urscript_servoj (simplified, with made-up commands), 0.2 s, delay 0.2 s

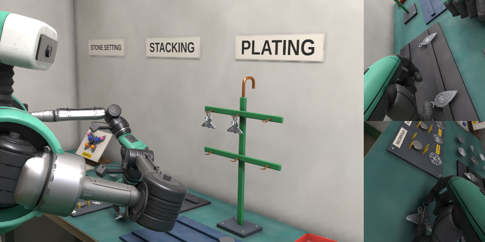R joints 82 3 -84 85 78 -57 -16, 409 213 11, 0 -1 -100, -6 100 -1, 26, tips 16 19 107, 16 75 108, 7 44 68, -10 41 60, -22 40 55. L joints 77 78 -67 83 119 -70 -70, 522 410 73, 6 2 -100, -40 92 -1, 23, tips 17 -21 106, 17 -73 107, 6 -44 74, -10 -40 66, -21 -39 60. Torso joints 175. Base. Camera 28 -947 497, 44 88 -17, 90 -45 0
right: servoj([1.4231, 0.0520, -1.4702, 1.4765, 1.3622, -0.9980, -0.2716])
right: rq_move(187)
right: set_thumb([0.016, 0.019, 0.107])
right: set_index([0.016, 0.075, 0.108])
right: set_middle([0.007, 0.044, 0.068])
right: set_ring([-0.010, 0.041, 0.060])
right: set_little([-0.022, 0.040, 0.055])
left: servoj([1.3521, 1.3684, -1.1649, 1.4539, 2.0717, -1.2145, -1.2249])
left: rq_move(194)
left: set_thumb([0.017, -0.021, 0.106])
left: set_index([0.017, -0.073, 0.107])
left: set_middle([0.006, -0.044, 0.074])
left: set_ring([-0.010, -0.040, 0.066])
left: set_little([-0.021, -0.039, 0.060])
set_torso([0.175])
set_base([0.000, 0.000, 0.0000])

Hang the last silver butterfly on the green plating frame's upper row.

right: servoj([1.4544, 0.0505, -1.4379, 1.4954, 1.3808, -1.0391, -0.2527])
right: rq_move(226)
right: set_thumb([0.017, 0.030, 0.104])
right: set_index([0.018, 0.063, 0.104])
right: set_middle([0.007, 0.044, 0.066])
right: set_ring([-0.010, 0.042, 0.059])
right: set_little([-0.021, 0.041, 0.055])
left: set_index([0.017, -0.074, 0.107])
left: set_little([-0.020, -0.039, 0.060])
set_base([0.000, 0.000, -0.0002])
